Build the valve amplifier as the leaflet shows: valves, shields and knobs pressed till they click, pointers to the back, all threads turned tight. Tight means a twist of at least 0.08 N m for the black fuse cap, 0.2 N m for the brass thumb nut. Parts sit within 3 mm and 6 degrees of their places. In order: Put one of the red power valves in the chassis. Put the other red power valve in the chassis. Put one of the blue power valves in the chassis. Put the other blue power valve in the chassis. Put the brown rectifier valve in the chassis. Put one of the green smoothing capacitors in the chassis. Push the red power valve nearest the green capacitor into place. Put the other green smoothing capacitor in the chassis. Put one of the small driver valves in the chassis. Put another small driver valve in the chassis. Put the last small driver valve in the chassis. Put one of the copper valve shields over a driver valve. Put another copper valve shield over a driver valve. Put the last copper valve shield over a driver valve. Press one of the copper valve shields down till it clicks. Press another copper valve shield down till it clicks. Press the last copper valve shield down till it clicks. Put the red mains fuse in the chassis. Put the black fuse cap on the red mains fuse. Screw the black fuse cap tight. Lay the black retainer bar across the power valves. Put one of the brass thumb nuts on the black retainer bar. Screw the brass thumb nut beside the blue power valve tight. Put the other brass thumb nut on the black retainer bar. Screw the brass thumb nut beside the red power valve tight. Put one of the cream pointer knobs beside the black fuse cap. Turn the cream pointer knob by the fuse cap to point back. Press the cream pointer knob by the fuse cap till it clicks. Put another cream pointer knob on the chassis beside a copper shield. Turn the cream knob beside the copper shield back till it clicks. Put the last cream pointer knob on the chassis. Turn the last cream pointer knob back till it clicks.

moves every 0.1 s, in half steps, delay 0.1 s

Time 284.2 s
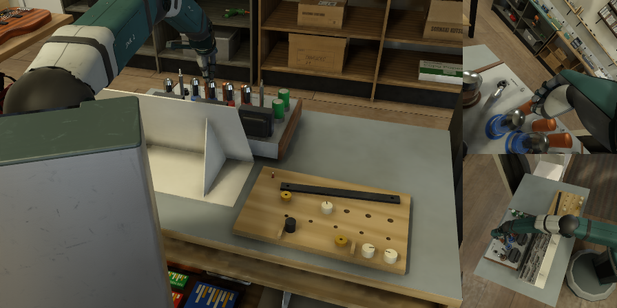C535 R482648568500600502523498597004t515536624i524554624m506556624e461556463

Rm501502502
Rt500501500i501505502m501503502
R501532494i501506502
R501516494i501507502
R503498495i501507502m501504502
R507478494i501507502m500503502
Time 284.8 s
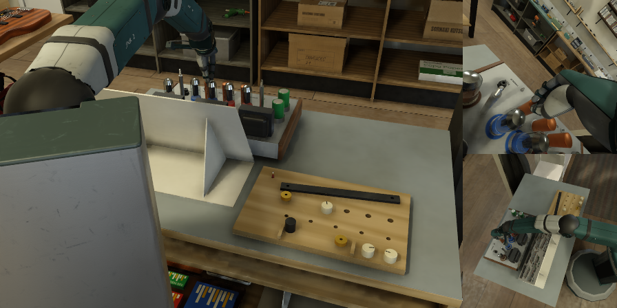C535 R482648568500600501523499597004t515537624i523555625m507556625e461555463

R517462492500502500500
R543460484500506500500i500498499m499499499
R564472477500510500500i500496499m500498499
R560486480500510500500m500498499
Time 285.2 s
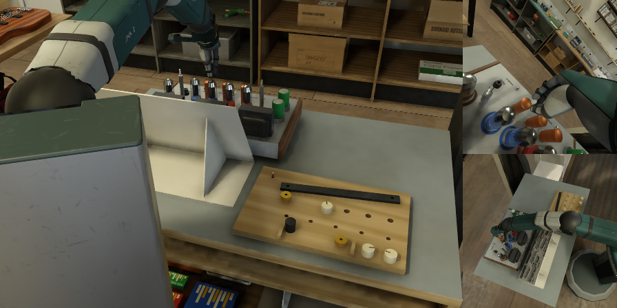C535 R487642566500600500525500597008t515537624i524561626m506559626e463549461

R544500485500508500500
R524520491
R511536496
R505532498
